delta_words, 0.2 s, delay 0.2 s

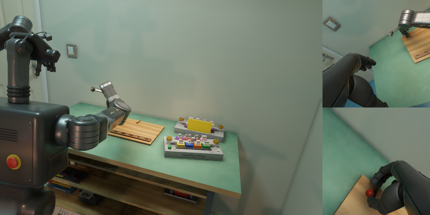R -288 553 1355, 0 100 -1, 20 1 98, 27, tips 15 26 124, 24 68 125, 6 68 125, -10 40 66, -21 40 59. L -533 238 1028, 0 100 0, -14 0 -99, 96, tips 15 12 123, 21 -106 124, 4 -106 125, -13 -107 122, -28 -104 102. Base. Camera 598, 3 34 94, 100 -9 0

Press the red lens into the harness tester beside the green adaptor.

R right 2 down 2 tipaway 0 close 1t500500500m500501500r500500500l500500500 L right 1 B500500500
